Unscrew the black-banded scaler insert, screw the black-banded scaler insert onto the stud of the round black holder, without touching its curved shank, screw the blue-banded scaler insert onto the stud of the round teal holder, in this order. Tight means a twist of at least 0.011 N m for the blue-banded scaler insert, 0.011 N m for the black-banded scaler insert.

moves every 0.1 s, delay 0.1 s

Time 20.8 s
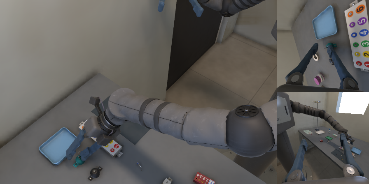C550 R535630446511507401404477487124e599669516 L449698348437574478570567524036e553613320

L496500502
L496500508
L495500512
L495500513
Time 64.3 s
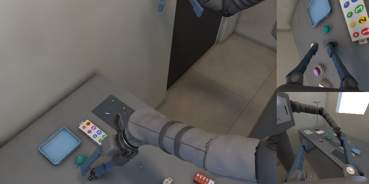C550 R535630446511507401404477487124e599669516 L462698336435575485573567517036e560606300

L501500500
L501500505
L499500509
L497500510
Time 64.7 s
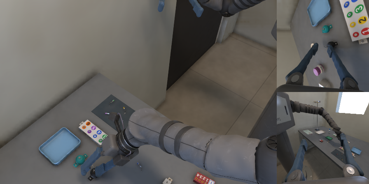C550 R535630446511507401404477487124e599669516 L462698337435574485572567517036e559606301

L496500505
L498500497
L500500491
L500500490
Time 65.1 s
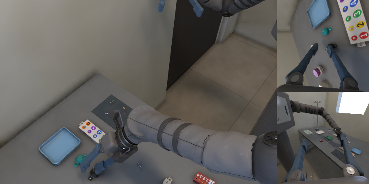C550 R535630446511507401404477487124e599669516 L462698338435575485573567517036e559607301

L500500492
hold
hold
hold
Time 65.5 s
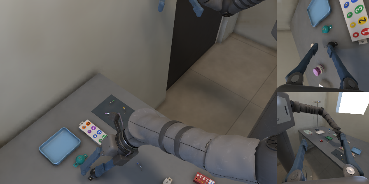C550 R535630446511507401404477487124e599669516 L462698336435575485573567517036e560606300

L501499499
L503499500501499500500
L503499502510494498500
L503500504519487496500
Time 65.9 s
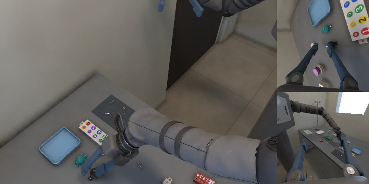C550 R535630446511507401404477487124e599669516 L463698337436575486573566520036e560606299

L502501504526482494500
L501502505529480492500
L500503505530479491500
L499504505530479490500
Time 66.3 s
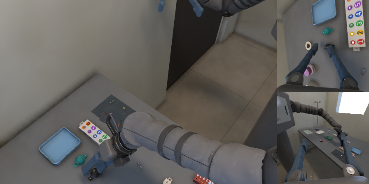C550 R535630446511507401404477487124e599669516 L463698338444583497569549553036e562610296

L499506505529478489500
L498507505528478488484
L498509504527478487500
L497509504525479487479
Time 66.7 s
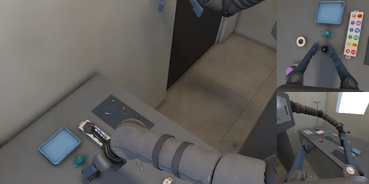C550 R535630446511507401404477487124e599669516 L463701340454588512556518581036e563616296

L498507503518485490500
hold
hold
hold
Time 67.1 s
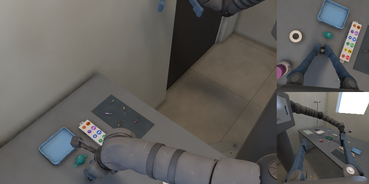C550 R535630446511507401404477487124e599669516 L462702340460589521546500589015e563619298

L500500500500499500500
hold
hold
hold
L500501500
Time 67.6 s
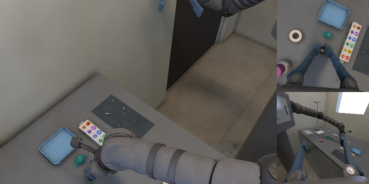C550 R535630446511507401404477487124e599669516 L462702340460589520545500589015e563619298

L500501500500500500485
hold
hold
hold
hold
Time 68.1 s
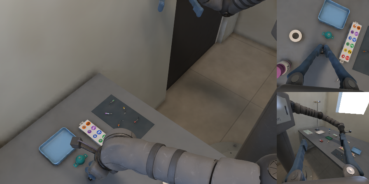C550 R535630446511507401404477487124e599669516 L462702340460589520545500589003e563620298

hold
hold
hold
L500500500500504500500
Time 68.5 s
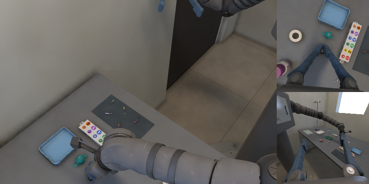C550 R535630446511507401404477487124e599669516 L462702340460589520545500589003e563620298

L500500501500508500500
L501500501500513500500
L501500501500515500500
L501500501500512500500
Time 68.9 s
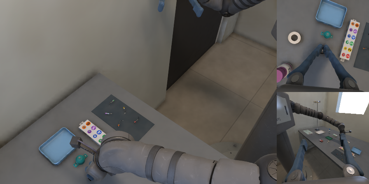C550 R535630446511507401404477487124e599669516 L462702341463589526557500582003e563620299

hold
hold
hold
hold
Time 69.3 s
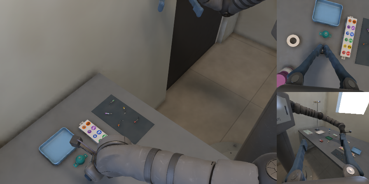C550 R535630446511507401404477487124e599669516 L462702341464589527560500580003e562621299

hold
hold
hold
L500500500500502500500
L501500501500506500500
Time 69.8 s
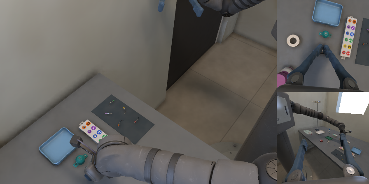C550 R535630446511507401404477487124e599669516 L462702341464589528561500579003e562621299

L501500501500510500500
L501500501500514500500
L501500501500513500500
L501500501500509500500
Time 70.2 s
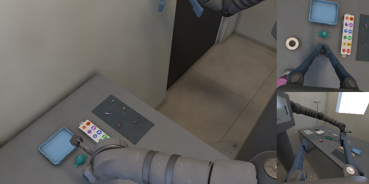C550 R535630446511507401404477487124e599669516 L463702341468589532570500571003e562622301

hold
hold
hold
hold
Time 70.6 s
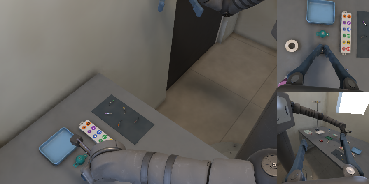C550 R535630446511507401404477487124e599669516 L463702341469589533573500568003e561622302

L500500500500503500500
L500500500500505500500
L501500500500507500500
L501500500500507500500
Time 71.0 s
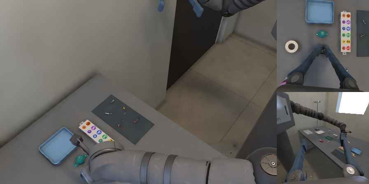C550 R535630446511507401404477487124e599669516 L463702341471589534576500565003e561622303

L501500501500507500500
L501500501500508500500
L501500501500508500500
L501500501500508500500
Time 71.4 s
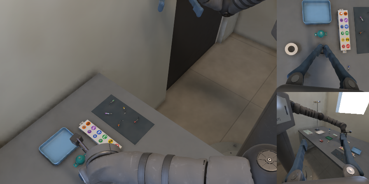C550 R535630446511507401404477487124e599669516 L463702341474589537581500558003e560622305

hold
hold
hold
hold
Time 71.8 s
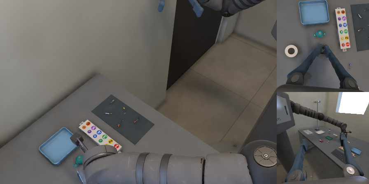C550 R535630446511507401404477487124e599669516 L463702341475589538584500555003e559622307

L500500500
hold
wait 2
L500500500500500500530
hold
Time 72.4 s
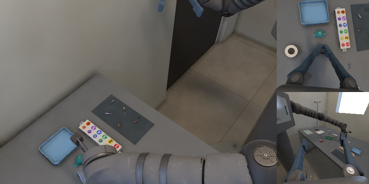C550 R535630446511507401404477487124e599669516 L463702341475589538584500555003e559622307

hold
hold
hold
hold
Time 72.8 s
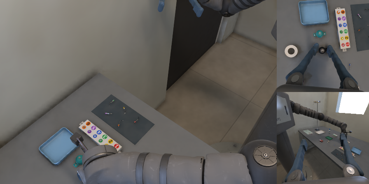C550 R535630446511507401404477487124e599669516 L463702341475589538584500555036e559622307

L500492500
L500478500
L507465501501500501500
L519458504504499503500
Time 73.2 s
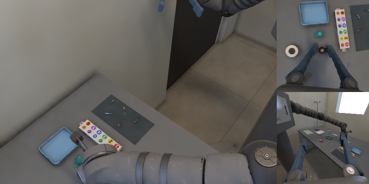C550 R535630446511507401404477487124e599669516 L463699342475589538584500555036e560619304

L534465507507499505500
L549479511510499506500
L558492514512499507494
L562500515513499508500
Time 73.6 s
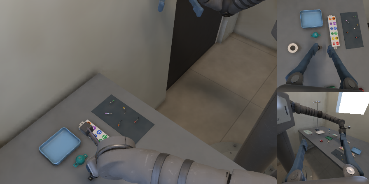C550 R535630446511507401404477488124e599669516 L477688345468584545583501556036e572617283

L559508514513499508500e552516454
L551518513513499507500
L538529510511499506500
L523536506508499504500
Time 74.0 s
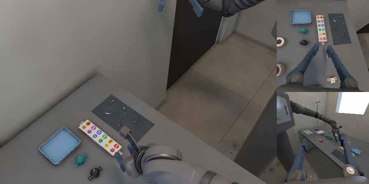C550 R535630446511507401404477488124e599669516 L492692348461575554582501558030e588623270

L512531503505500502500
L505520501
hold
hold
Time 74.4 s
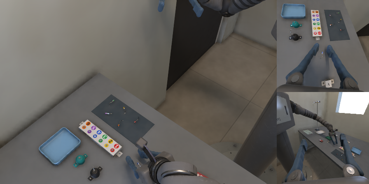C550 R535630446511507401404477487124e599669516 L497701350459571558582500558030e591629270

hold
hold
L505502504500500500480
L510504508
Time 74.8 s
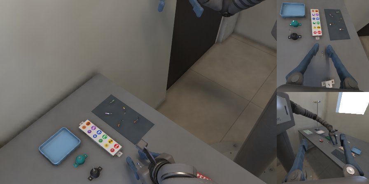C550 R535630446511507401404477487124e599669516 L497701350459571558582500558030e591629270

L510506507
L506507504
L502508501
L501509501
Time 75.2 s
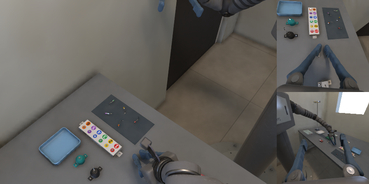C550 R535630446511507401404477487124e599669516 L499704351459571558582500558010e592630270

L500508500
L500506500
L500504501
L502503501
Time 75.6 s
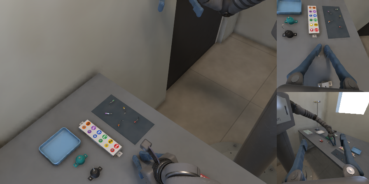C550 R535630446511507401404477487124e599669516 L499705351459571558582500558010e592631271

L503503502
L503503503
L504503503
L504503503
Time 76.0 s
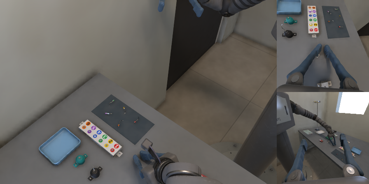C550 R535630446511507401404477487124e599669516 L500705352459571558582501558010e592631270

hold
L503503502
L502502501
L502500501
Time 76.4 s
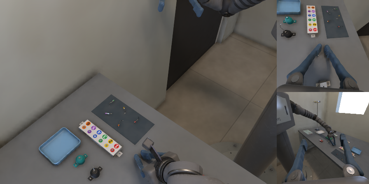C550 R535630446511507401404477487124e599669516 L501705352459571558582500558010e592631270

L501497501
L501494499500500500512
L501492493
L501493486
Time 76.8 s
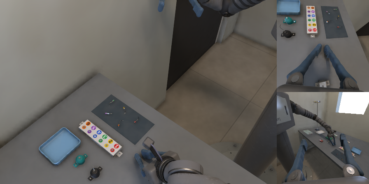C550 R535630446511507401404477487124e599669516 L501704352459571558582500558012e592630270

L501496481
L502498480
L502500485
hold
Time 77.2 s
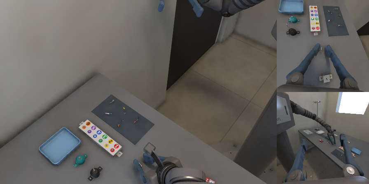C550 R535630446511507401404477487124e599669516 L502703346459571558582500558022e596629267

hold
hold
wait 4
L499504500500500500494
L499508500500500500490
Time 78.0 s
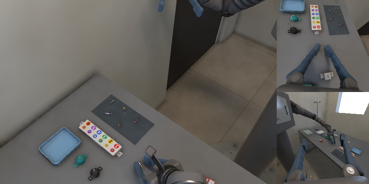C550 R535630446511507401404477487124e599669516 L502703345459571558582500558022e596629267

L499510500
L500509500500500500488
L500507500
L500505500
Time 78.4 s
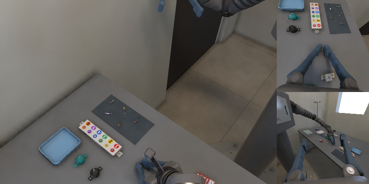C550 R535630446511507401404477487124e599669516 L502706345459571558582500558007e596630268

L500503500
hold
L500502500500500500497
hold
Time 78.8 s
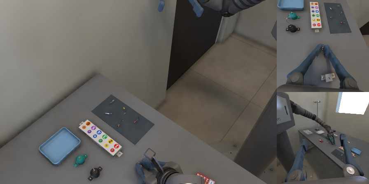C550 R535630446511507401404477487124e599669516 L502706345459571558582500558000e596631268

hold
hold
hold
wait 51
L499491499495502502500
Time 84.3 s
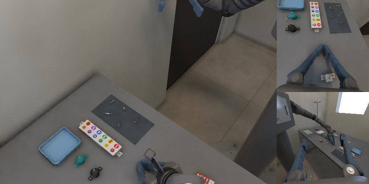C550 R535630446511507401404477487124e599669516 L502707345459571558582500558000e596631268

L499481499491503505500
L498474499485506507500
L497474499482507508500
L494475499480508508500
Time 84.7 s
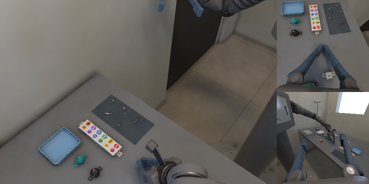C550 R535630446511507401404477487124e599669516 L501700345457575550584513552000e594624267

L492476500479509509500e483473504
L488478501479509508500
L485480501478509508500
L482483502478509507500
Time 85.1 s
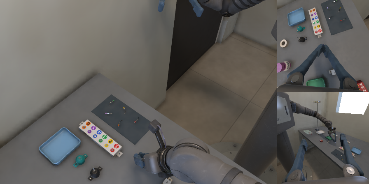C550 R535630446511507401404477487124e599669516 L498693345454581536587532538000e588616269

L480485502478509506500
L478489503478510506500
L476491503478510505500
L476494503478510505500
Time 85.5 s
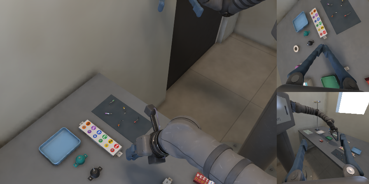C550 R535630446511507401404477487124e599669516 L491689346451585521587545518000e578610275

L475495504478510504500
L475497503478510504500
L475497503478510503500
L475498504477509503500
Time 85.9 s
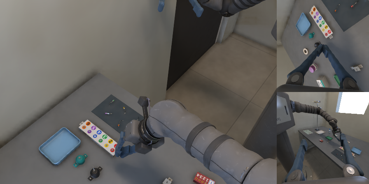C550 R535630446511507401404477487124e599669516 L483688347449586505586551496000e569604285

L475497504477509503500
L475497504477510502500
L475497504478510501500
L475497504477510500500
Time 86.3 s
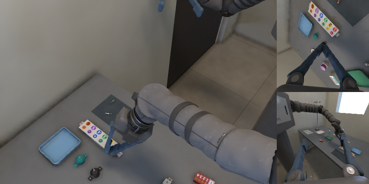C550 R535630446511507401404477487124e599669516 L473687348447584487583548471000e560600298

L475497504477509500500
L475497504477509499500
L475497504477509499500
L476499504477509498500
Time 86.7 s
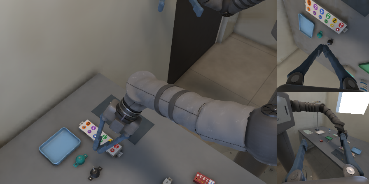C550 R535630446511507401404477487124e599669516 L466686349446580473580538453000e554597313

L476500504477508498500
L476503504478508497500
L477506504478508497500
L479510503477508496500
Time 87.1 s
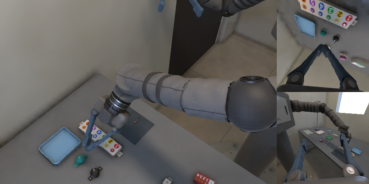C550 R535630446511507401404477487124e599669516 L458687351445573459575522438000e550600330

L481513503477508496500
L486520503481506496500
L490524502486505497500
L495520501491503499500
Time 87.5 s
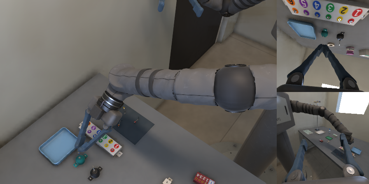C550 R535630446511507401404477487124e599669516 L453692351445565448571503430000e550610346

hold
hold
hold
hold
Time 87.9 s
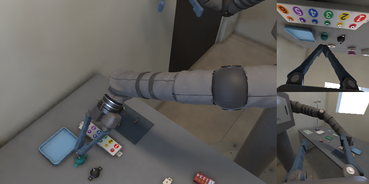C550 R535630446511507401404477487124e599669516 L452695351445563446570500429000e551614349

hold
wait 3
L500502500503500501500
L500504501505500503500
L500505501507500504500
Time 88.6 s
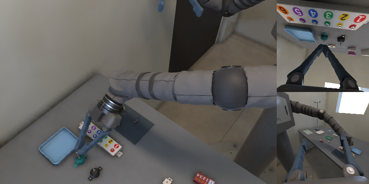C550 R535630446511507401404477487124e599669516 L452696352444564447570502429000e551613347

L501506501507500504500
L501504501506500503500
hold
hold
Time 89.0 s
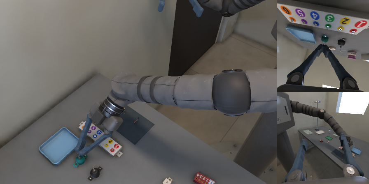C550 R535630446511507401404477487124e599669516 L452697352442565451570510429000e550612343

hold
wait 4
L499501500
L499502500
hold
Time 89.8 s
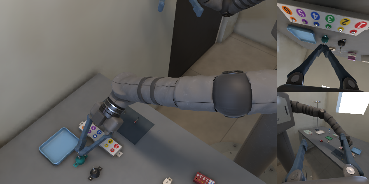C550 R535630446511507401404477487124e599669516 L452697352441565452570510429000e550613343

L500503500
hold
L500503500
hold
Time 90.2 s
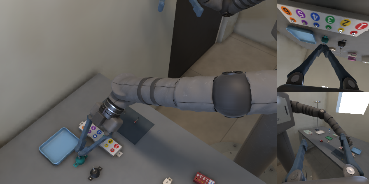C550 R535630446511507401404477487124e599669516 L452698352441565452570510429000e551613344

hold
hold
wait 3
L500502500500500499514
hold
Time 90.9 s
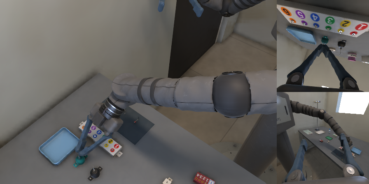C550 R535630446511507401404477487124e599669516 L452698352441565452570510429000e551613344

hold
L500501500500500500500
hold
hold
